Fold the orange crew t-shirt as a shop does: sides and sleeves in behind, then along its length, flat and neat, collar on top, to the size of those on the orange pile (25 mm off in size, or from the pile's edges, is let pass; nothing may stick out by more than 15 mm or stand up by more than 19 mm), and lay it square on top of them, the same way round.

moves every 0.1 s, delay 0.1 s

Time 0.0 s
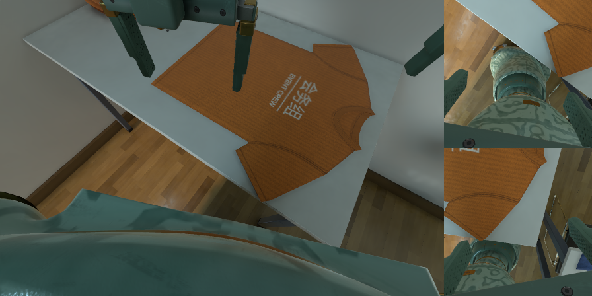C565 R581539296500600500598500480110e632509250 L495540296501600500598499480110e423484303 E512565

hold
E507490
R500500499 E525464
E548432
E565408
L500499499 E568404
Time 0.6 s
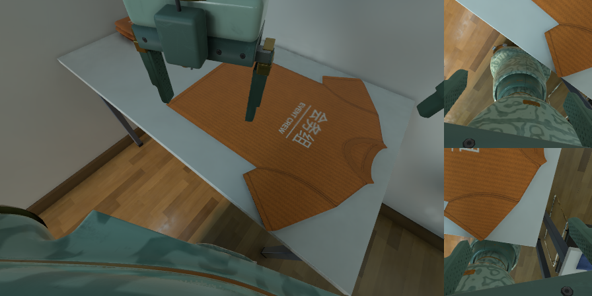C553 R589542280500600500594500466110e633512227 L505544293501600500594499466110e434488311 E521553

E554423
hold
hold
hold
hold
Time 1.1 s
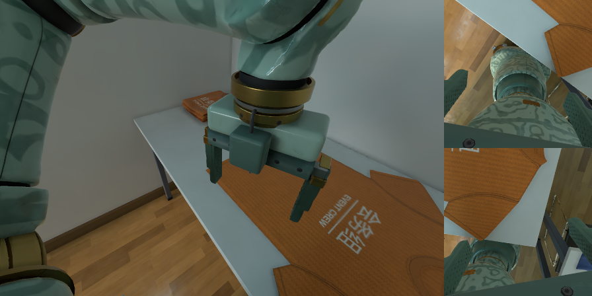C538 R597548260500600500586500449110e630517200 L516549289501600500586499449110e450493319 E531537

hold
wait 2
B501501499
B503506494
L499500500 B508512486
B512519477
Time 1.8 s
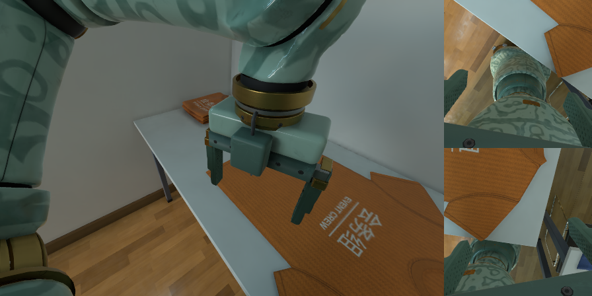C537 R597548260500600500586500449110e630518201 L516549289501600500586499449110e450493319 E531537

B516525470
B520531464
B524535459
B526538455
B527540453
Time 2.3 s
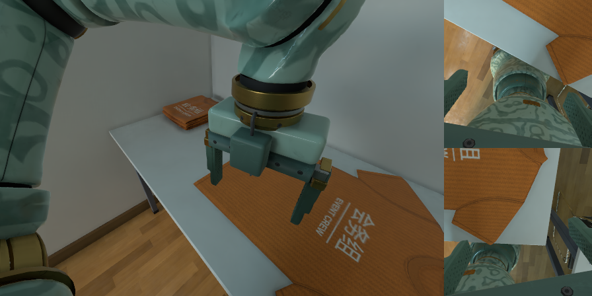C537 R597548260500600500586500449110e630517200 L516549289501600500586499449110e450493319 E531537

R500499500 B527541452
B527540453
B526538455
B524535459
B520531464
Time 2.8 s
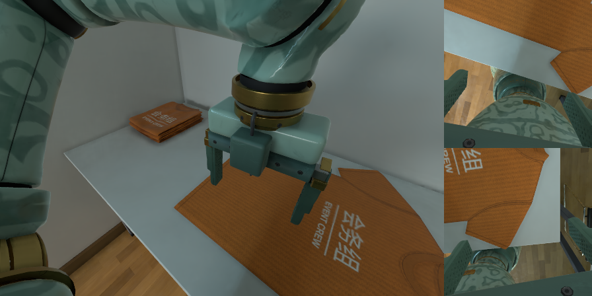C537 R597547260500600500586500449110e630517200 L516549289501600500586499449110e450493319 E531537

B517526470
B513520477
B508513485
B504506493
hold
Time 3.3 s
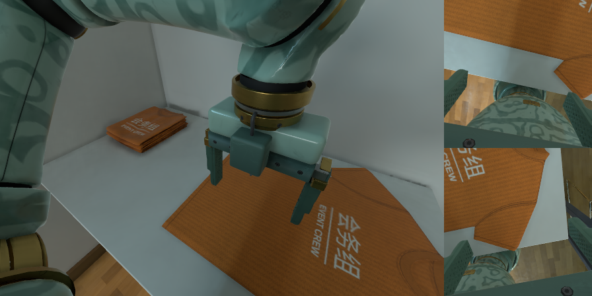C537 R597547260500600500586500449110e630517200 L516549289501600500586499449110e450493319 E531537

hold
hold
hold
E507498
E529492
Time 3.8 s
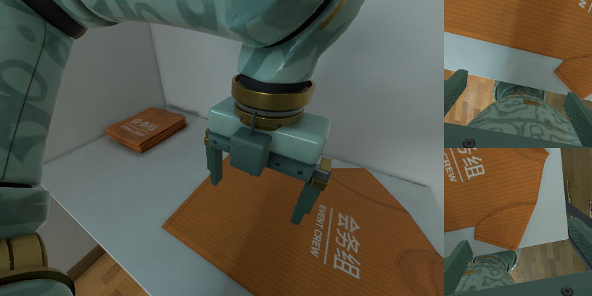C537 R597547259500600500586500448110e630517200 L516549289501600500586499448110e450493319 E532537

E556484
E576479
E573479
E550486
hold
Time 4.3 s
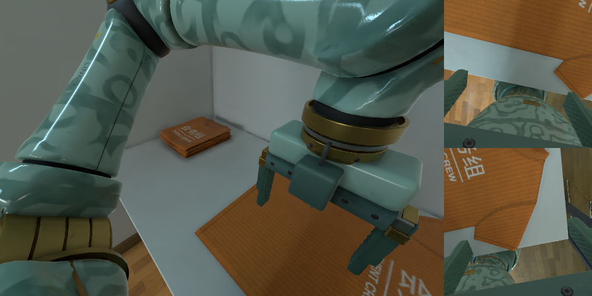C532 R602549229500600500566500424110e615519162 L534551282501600500566499424110e481495331 E550532

hold
hold
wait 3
E497502
E481512
E451530
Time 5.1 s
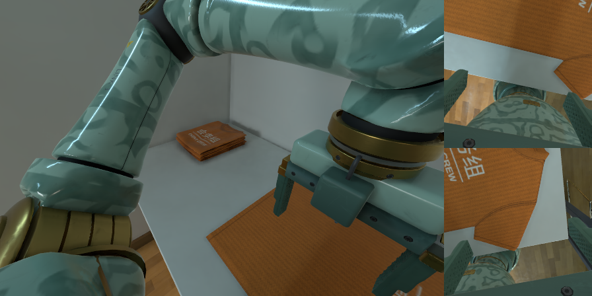C532 R602549226500600500563500423110e613519159 L536551281501600500563499423110e483495331 E551532

E416551
E385570
E367581
E365583
E379574
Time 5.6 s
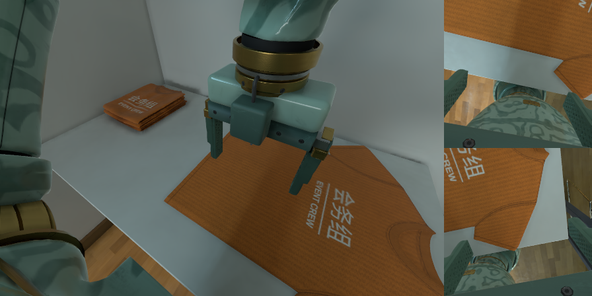C549 R591543275500600500592500462110e633513221 L507545292501600500592499462110e437489312 E523549

E407557
E443534
hold
hold
hold
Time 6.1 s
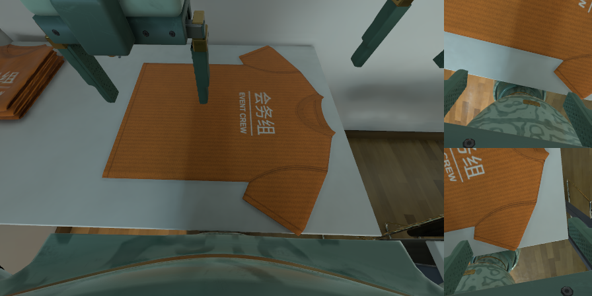C563 R567539309500600500600500500110e627509275 L483541292501600501600499500110e411485284 E500563

hold
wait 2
B501500500
B504501499
B510503499
B515504498
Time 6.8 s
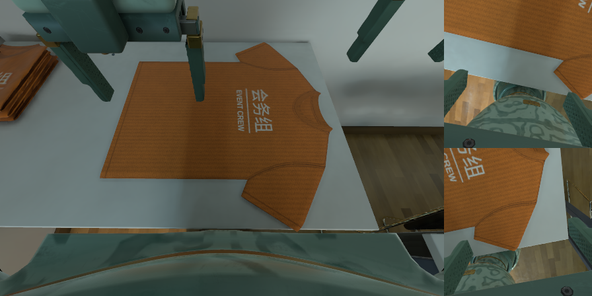C563 R567539310500600500600500501110e626509277 L483541292501600501600499501110e410485284 E500563

B517504498
B515503499
B510502499
hold
hold
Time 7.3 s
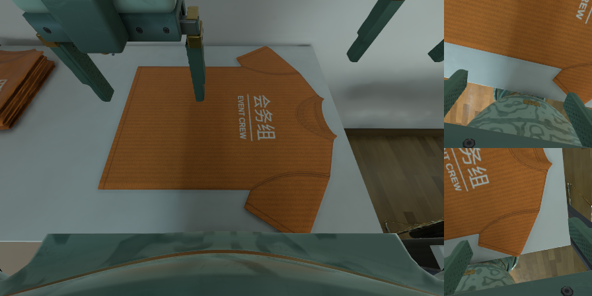C563 R567539309500600500600500501110e627509276 L483541292501600500600499501110e411485283 E500563

hold
hold
hold
hold
hold
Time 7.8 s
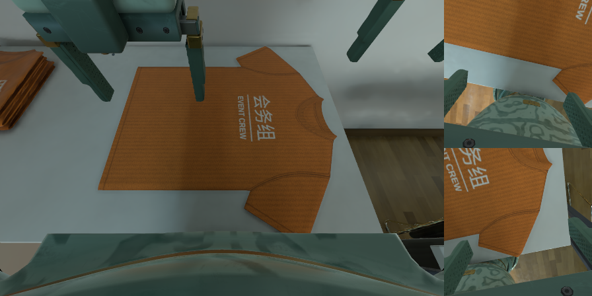C563 R567539309500600500600500501110e627509276 L483541292501600501600499501110e411485283 E500563

R503507510500507500495 L491507513500507500495
R505515521500514500490 L481515527500515500490
R506520528500518500500 L476519536500518500500
R505519528500518500495 L476519536500518500495
R506518526501518500500 L476518533500518500500
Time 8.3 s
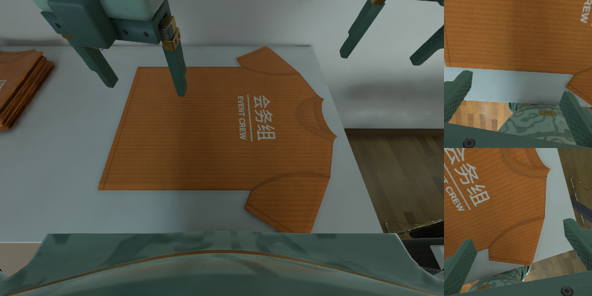C563 R569546319500600499598500478095e626513279 L474547305501600500598499478095e404496287 E500563

R507518526501518500495 L476518533500518500495
R506519526501518500500 L476518534501518500500
R506519526500518499495 L477519535501518501495
R506519527500518499500 L476518535501518501500
R507518527501518500495 L476518535501518500495
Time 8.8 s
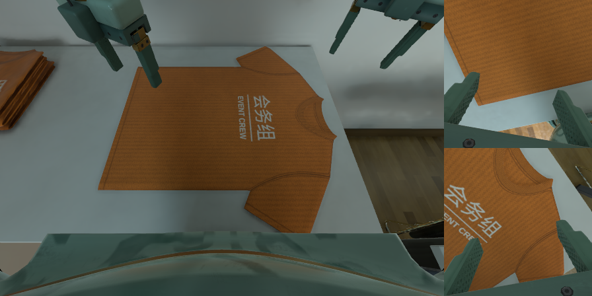C563 R572556334500600499585499448085e623518284 L462557323501600500585499448085e398510290 E500563

R507518527501518500500 L476518534500518500500
R506518526501518500495 L477518534500518500495
R506519526501517500500 L476519535501518500500
R506519527501517500495 L476519535501518500495
R506518526501518500500 L476518534501518501500
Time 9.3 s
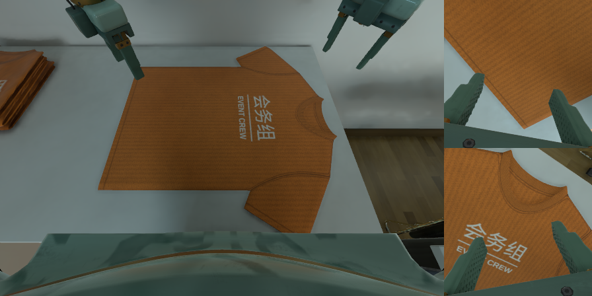C563 R576566348500600499564500423070e618523290 L449567341501600499564499423070e397523292 E500563

R506518526501518500495 L477518534501518501495
R507518526501518500500 L477518535501518500500
R506518527501518499495 L477518535501518500495
R506518527501518499500 L477517535501518500500
R506519526501517500495 L477518534501518500495
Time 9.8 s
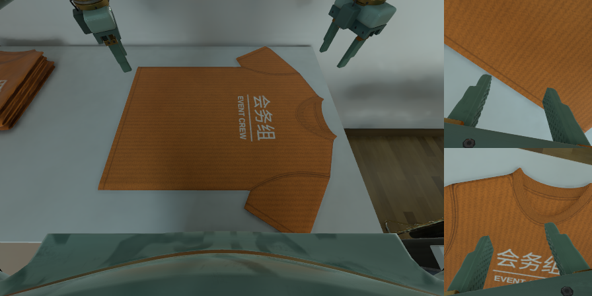C563 R579576362500600499536499407060e610528297 L437576359500600499536499407060e402533297 E500563

R505525522501515500500 L480525527501516500500
R503531518501513500495 L484532520501513500495
R502534516501512500500 L486535517501512500500
R503535516501512500495 L486535518502512500495
R503535516501512500500 L486535518502512500500
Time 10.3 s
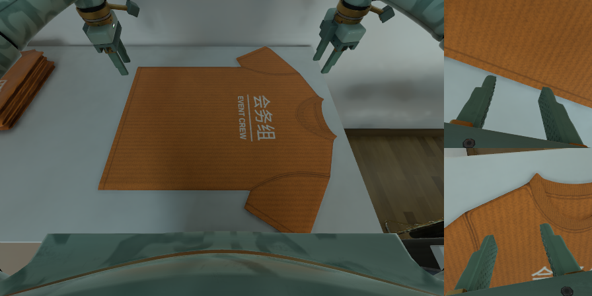C563 R581593372500600499512499401045e601537302 L428593370501600499512499401045e410543301 E500563

R502532515501511500500 L487532516501512501500
R501520509501507500500 L492520510
L497507504501503500500
R500499500
hold
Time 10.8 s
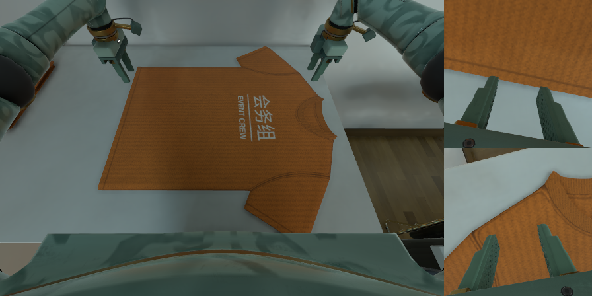C563 R582602376500600500501500400045e595542305 L424602375500600499501499400045e416546303 E500563

hold
hold
R500507499 L502508501
R500515499 L504516503501500501500
R499521499 L505521505
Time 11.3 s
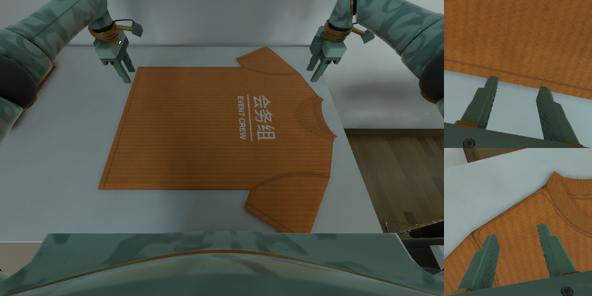C563 R582605376500600500501500400045e594543305 L425605375500600500501500400045e417548303 E500563

R499519500 L504520504
R499515499 L502515502
R500510499 L501510501
R500508499 L500508500
R500508500 L500507499
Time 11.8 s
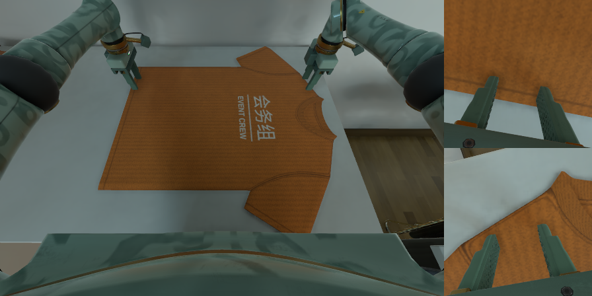C563 R581613376500600500501500400045e592547305 L426613377499600500501500400045e423550305 E500563

R500505500 L500505499
hold
hold
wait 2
R500499499
L499498499
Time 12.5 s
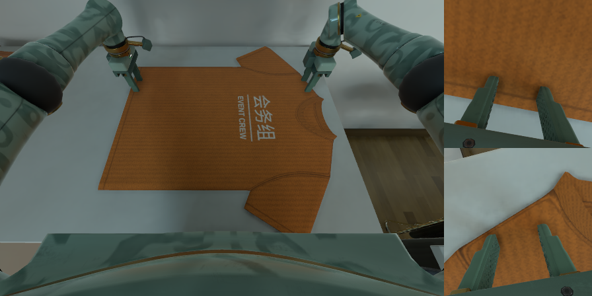C563 R581614376500600500501500400045e592548305 L426614377499600500501500400045e423551304 E500563

hold
hold
hold
L500500500
R500501499 L500501500
R500502499 L500502500
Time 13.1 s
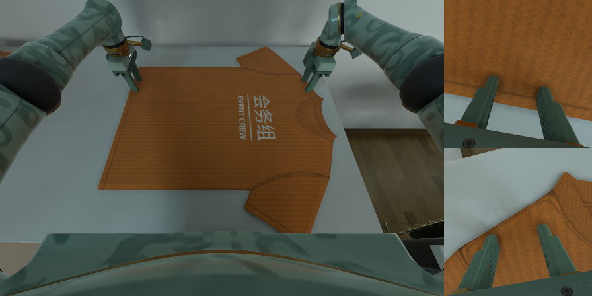C563 R581614376500600500501500400045e592548305 L426614377499600500501500400045e423551305 E500563

R500503500 L500503499
R500502500 L500503499
R500503500500499500500 L500503499
R500503500
R500503500
